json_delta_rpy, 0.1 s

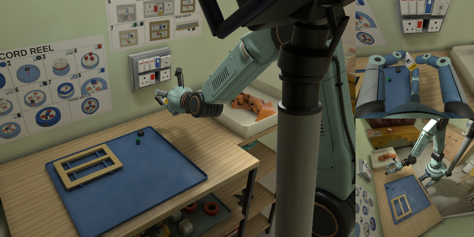R 570 5 180, 94 -12 -33, -27 -84 -47, 32, tips 0 -30 147, 9 5 140, -26 18 147. Base. Camera -199 530 663, 68 -51 -53, -59 -81 1

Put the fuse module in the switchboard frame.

{"arm": {"position": {"x": 19.2, "y": -16.4, "z": 1.2}, "rotation": {"roll": 6.0, "pitch": -5.4, "yaw": -4.1}, "grip": 0.12}}
